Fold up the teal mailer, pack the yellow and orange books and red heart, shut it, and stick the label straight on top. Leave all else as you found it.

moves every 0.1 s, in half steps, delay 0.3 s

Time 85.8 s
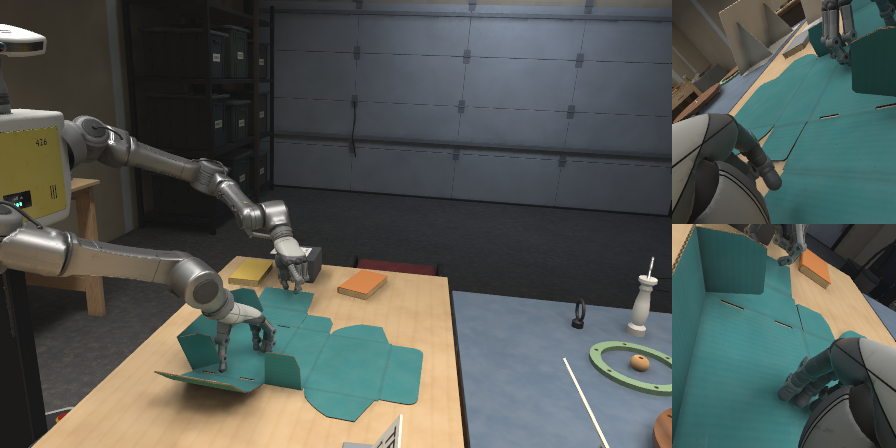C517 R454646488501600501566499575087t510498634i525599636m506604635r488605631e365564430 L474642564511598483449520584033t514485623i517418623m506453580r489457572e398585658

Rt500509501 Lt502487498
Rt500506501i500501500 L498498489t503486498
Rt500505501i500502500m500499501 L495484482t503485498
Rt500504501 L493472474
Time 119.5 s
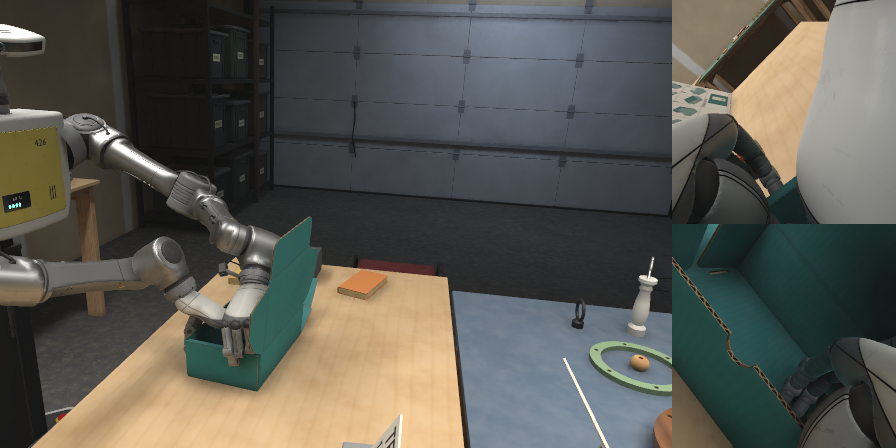C517 R439645483495599488600505497065t512510634i525592635m506592635r488592631e356577425 L458636464510598482521515597010t516469623i518432624m507453579r489456571e409579566

L499518502t500499500i500506500
L499524502i500506499
L499532502t501496499i501503498
L499538504t501492498i501505497m500500503r500500499
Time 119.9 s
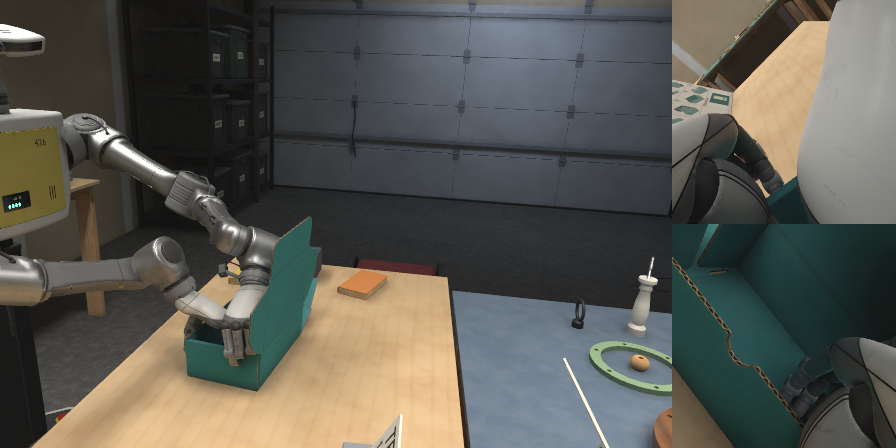C517 R439645483495599488600505497065t512510634i525592636m506592635r489592631e356578425 L458636464510598482520516597008t516470623i519439624m507453578r489456571e408579565

Ri502493500 L498544506t501491498m500500503r500500498
L498552506t501491499m500501503
L498554506t501491499r500500498
Ri502492500 L498550506501498503500t501491499
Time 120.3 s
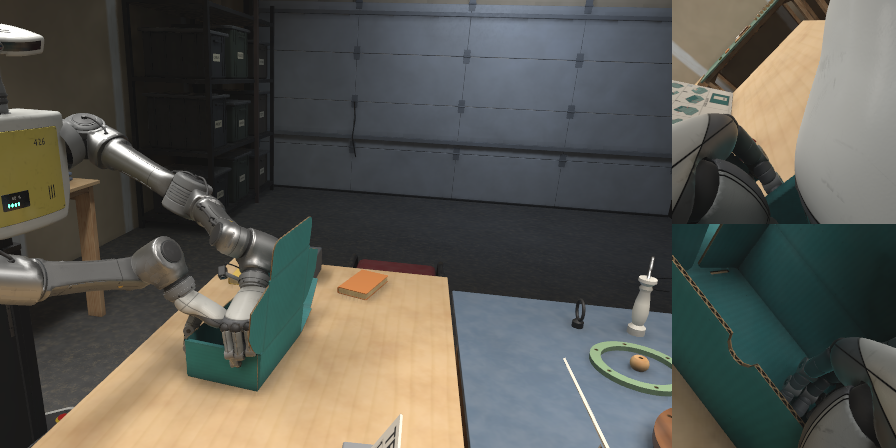C517 R438645483495599488600505497066t512510634i525593636m506592635r489592631e356578425 L458637464510598481520516597010t516473622i520442623m507452574r489456571e407579564

Lt501490499
Ri502491500
hold
L497552508
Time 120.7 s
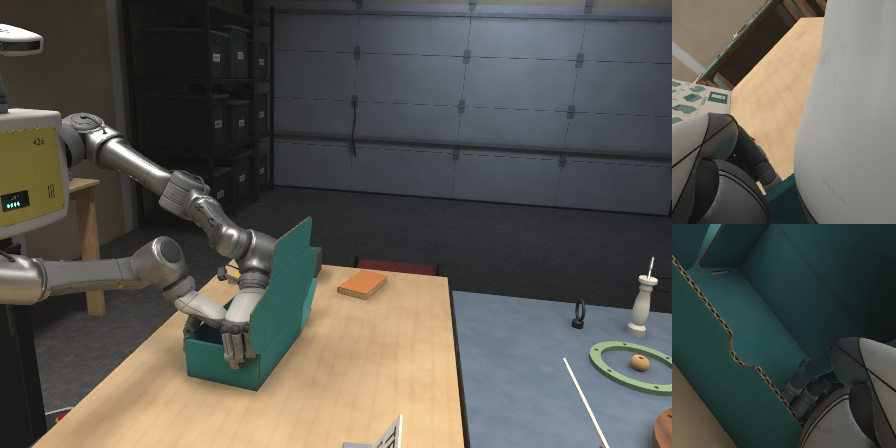C517 R438645483495599488600505497066t512510634i525593635m506592635r489592631e356578425 L458637463511598483520515597012t516474622i520443623m507450570r489456569e406579562

L497556508
L497558508
Ri502491500
hold
hold
